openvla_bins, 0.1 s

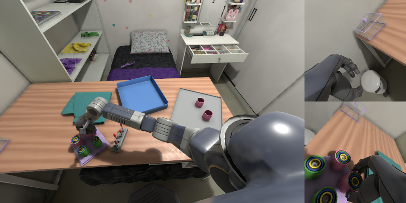R -348 164 657, -1 69 72, -99 -12 10, 43, tips 15 17 124, 24 75 125, 6 75 125, -10 43 55, -22 42 50. L -580 343 361, 0 66 75, 98 14 -13, 29, tips 14 -25 124, 24 -69 125, 6 -69 125, -10 -40 66, -21 -39 60. Base. Head -26 49. Camera 665, 0 -66 -75

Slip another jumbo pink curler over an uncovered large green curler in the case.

128 128 128 128 128 128 117 128 125 128 128 130 128 128 130 128 128 128 128 128 128 128 128 128 128 128 128 128 77 128 128 128 128 128 128 128 128 128 128 128 128 128 128 128 128 128 128 128 128
